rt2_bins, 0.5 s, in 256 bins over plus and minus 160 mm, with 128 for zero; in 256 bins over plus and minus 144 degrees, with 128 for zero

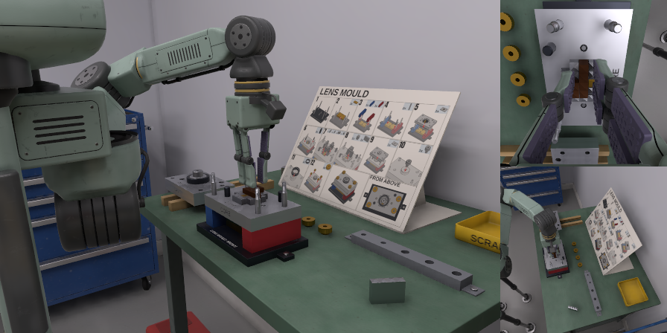R 513 4 984, -1 0 -100, -100 5 1, 20. Base. Camera 76 -605 1188, 56 79 -24, 81 -58 -4

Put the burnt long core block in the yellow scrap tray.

0 128 128 113 128 128 128 213 128 128 128
